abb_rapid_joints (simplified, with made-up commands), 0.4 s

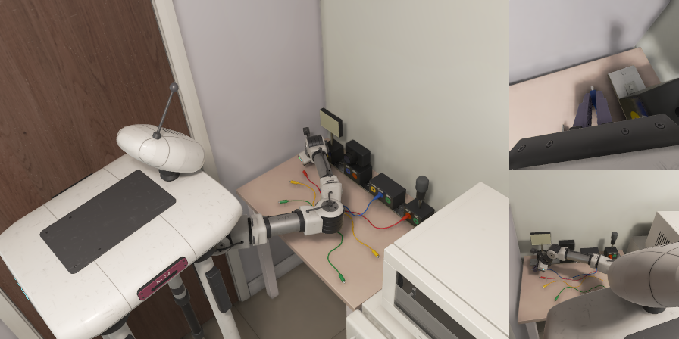R joints 38 84 -91 92 83 -54 -20, 858 188 18, 35 47 -81, 92 -31 21, 10. Torso joints 506. Base. Camera -215 -918 1378, 43 61 -67, 73 -67 -14
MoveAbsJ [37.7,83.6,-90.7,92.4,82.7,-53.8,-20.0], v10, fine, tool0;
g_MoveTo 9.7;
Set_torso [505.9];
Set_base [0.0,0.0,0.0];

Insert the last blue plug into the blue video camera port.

MoveAbsJ [39.7,88.2,-90.7,96.7,80.7,-55.1,-5.8], v80, fine, tool0;
g_MoveTo 0.0;
Set_torso [497.8];
